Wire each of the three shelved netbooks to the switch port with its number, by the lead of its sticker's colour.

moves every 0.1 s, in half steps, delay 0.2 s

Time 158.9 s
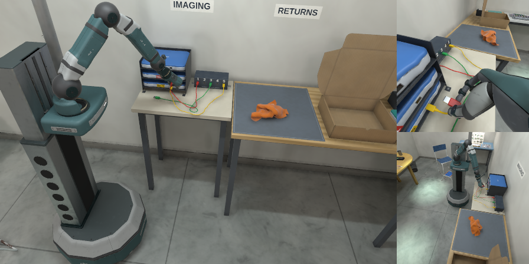C539 R464708609481580556593533484008t520518626i521542617m505540564e404590545

hold
R506502500
hold
hold
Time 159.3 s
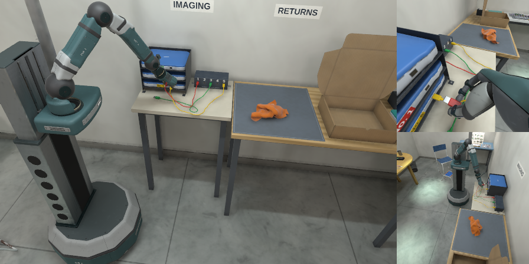C539 R462708609481580556593533484008t520518626i521542617m505540564e401590545

hold
hold
hold
R501500501500498500500
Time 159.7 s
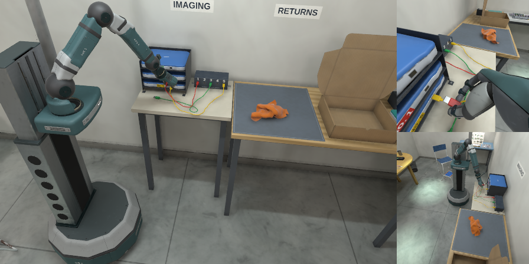C539 R461708609481580556593533484008t520518626i521542617m505540564e401590545

R513502518496492499500
R523502534492486497500
R521502541493486499500
R511500537496492499500
